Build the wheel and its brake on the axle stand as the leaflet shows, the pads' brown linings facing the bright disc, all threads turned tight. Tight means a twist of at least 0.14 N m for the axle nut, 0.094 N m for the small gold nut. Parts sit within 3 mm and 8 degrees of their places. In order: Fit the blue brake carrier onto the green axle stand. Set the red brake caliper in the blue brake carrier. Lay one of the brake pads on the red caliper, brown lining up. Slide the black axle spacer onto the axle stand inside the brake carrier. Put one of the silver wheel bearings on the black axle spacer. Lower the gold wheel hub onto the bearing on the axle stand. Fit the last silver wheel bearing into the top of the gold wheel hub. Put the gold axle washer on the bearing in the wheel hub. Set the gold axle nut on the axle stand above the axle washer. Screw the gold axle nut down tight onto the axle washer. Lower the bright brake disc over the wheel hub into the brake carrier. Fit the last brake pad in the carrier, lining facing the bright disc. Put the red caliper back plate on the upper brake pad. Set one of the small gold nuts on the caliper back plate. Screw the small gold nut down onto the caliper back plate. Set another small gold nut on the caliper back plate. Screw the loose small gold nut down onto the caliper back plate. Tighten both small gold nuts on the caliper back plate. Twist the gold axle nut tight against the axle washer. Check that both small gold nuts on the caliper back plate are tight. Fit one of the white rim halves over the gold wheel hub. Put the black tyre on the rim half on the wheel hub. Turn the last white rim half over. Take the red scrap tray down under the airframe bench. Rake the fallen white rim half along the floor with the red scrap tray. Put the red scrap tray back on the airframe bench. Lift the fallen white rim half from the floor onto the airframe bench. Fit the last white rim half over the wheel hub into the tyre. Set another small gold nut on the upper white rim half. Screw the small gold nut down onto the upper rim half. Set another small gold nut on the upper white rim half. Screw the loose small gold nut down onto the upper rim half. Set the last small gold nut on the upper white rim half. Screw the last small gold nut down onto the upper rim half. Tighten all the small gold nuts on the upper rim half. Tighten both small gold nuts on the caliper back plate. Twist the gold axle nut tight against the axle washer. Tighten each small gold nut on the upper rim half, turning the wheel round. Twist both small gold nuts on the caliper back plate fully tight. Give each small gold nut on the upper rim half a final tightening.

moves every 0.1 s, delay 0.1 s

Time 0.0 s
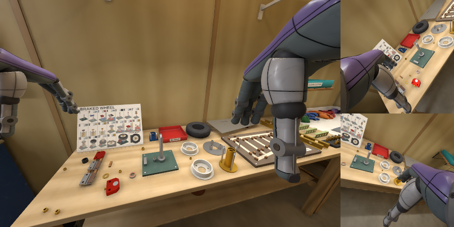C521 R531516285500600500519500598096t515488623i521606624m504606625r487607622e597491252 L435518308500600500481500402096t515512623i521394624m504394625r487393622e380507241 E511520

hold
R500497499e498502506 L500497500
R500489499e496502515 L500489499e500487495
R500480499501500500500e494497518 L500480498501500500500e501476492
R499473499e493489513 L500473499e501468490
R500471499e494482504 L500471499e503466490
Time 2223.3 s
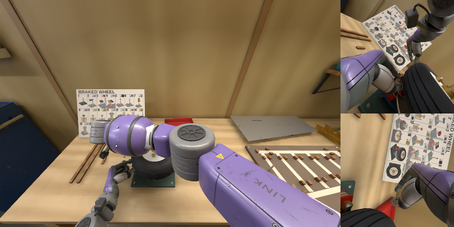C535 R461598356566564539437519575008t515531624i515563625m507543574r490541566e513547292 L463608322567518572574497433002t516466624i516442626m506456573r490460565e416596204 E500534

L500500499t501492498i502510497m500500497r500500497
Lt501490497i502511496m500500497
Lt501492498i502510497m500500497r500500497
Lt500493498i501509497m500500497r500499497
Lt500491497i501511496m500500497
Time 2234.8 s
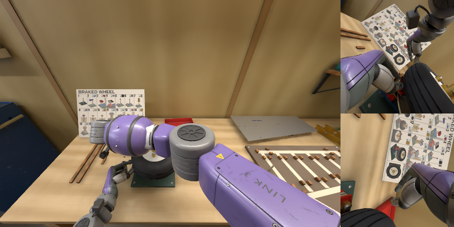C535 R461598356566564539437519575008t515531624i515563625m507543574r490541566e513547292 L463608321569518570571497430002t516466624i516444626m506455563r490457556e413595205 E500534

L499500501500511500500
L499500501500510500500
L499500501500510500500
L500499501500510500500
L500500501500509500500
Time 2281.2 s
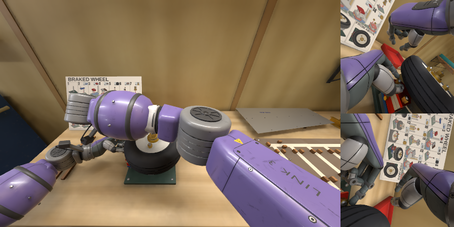C535 R461572349566564539437519575008t515531624i515563625m507543574r490541566e517536293 L462586327596517480480499402009t515470624i515436626m507457571r490460565e392576241 E500534

L501500501498505501500m500500502
L502500502497510501500m500500502
L501500504497517501500m500499502
L502501504499523500500
L502500503500521500500
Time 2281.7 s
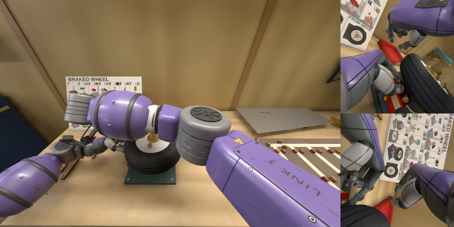C535 R461572349566564539437519575008t515531624i515563625m507543574r490541566e517536293 L463586327592517466466496406010t515471624i515436626m506457574r490460566e395576248 E500534

L502500502500516500500
L500500501500509501500
hold
hold
hold
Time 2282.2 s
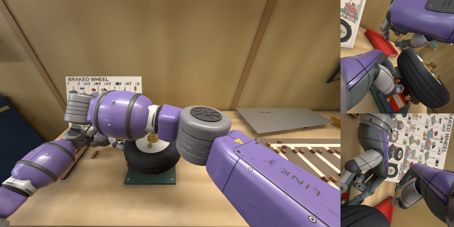C535 R461572349566564539437519575008t515531624i515563625m507543574r490541566e517536293 L463586327582517445445496417010t515471624i515436626m506456574r490460566e402575260 E500534

L500501500502500499500t500496501i501506500
L500501500503500498500e500500501
L500501500502500498500t500496500i501506500
Lt500494500i500501500
L500500500t500494499i500501499
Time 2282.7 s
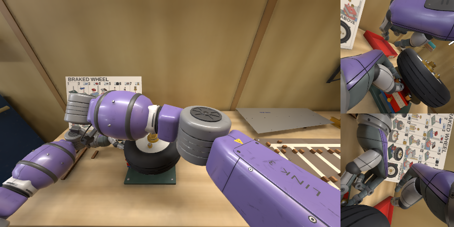C535 R461572349566564539437519575008t515531624i515563625m507543574r490541566e517536293 L463586327582517445445499417004t515467625i516440626m506456574r490460566e402575260 E500534

Lt499499499i500504499
Lt500495498i501510498m500500499r500500499
Lt501489496i503515495m500500497r500500497
Lt501485495i503517494
Lt501490497i502511496m500500497r500500497
Lt500494498i500507497m500500497r500500497
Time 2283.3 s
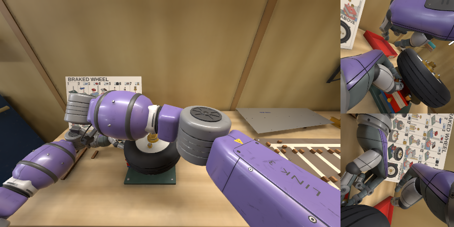C535 R461572349566564539437519575008t515531624i515563625m507543574r490541566e517536293 L463586327582517445445499417001t515465624i517442626m506456572r490460563e402575260 E500534

Lm500500497
Lm500500497r500500497
Li501508498m500500497r500499498
hold
hold
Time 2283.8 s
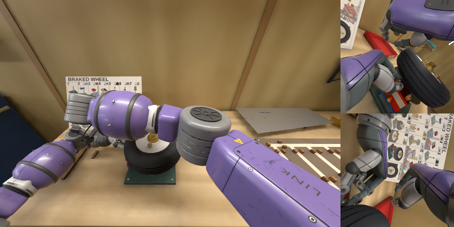C535 R461572349566564539437519575008t515531624i515563625m507543574r490541566e517536293 L463586327582517445445499417002t515465624i516442626m506456568r490459559e402575260 E500534

hold
L500500501500505500500t501490497i502512496m500500498r500499499
L501500501500510500500t501487496i503515495
L501500502500512500500t501486496i503517494m500500497r500499498
L501500502500512500500t501487496i502515494
